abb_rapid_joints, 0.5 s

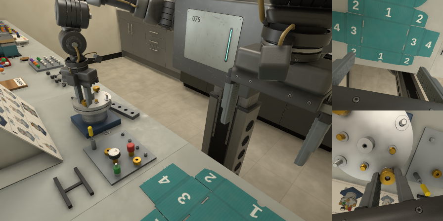R joints 110 33 -114 113 -72 11 138, 490 -236 141, 0 0 -100, -50 87 0, 25. L joints -26 139 40 121 -67 37 157, 424 346 323, 0 0 -100, 0 -100 0, 110. Torso joints 752. Base. Camera 697 438 517, -56 -63 -53, -76 65 3
T_ROB_R: MoveAbsJ [110.2,32.7,-113.8,112.7,-72.0,10.8,138.2], vmax, fine, tool0;
T_ROB_R: g_MoveTo 24.7;
T_ROB_L: MoveAbsJ [-26.1,139.2,40.3,120.6,-67.2,37.4,156.8], vmax, fine, tool0;
T_ROB_L: g_MoveTo 110.0;
Set_torso [751.8];
Set_base [0.0,0.0,0.0];

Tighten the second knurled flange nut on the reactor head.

T_ROB_R: MoveAbsJ [110.2,32.5,-113.9,112.7,-71.9,10.8,145.3], vmax, fine, tool0;
T_ROB_R: g_MoveTo 39.8;
T_ROB_L: MoveAbsJ [-26.0,139.2,40.3,120.6,-67.2,37.5,156.8], vmax, fine, tool0;
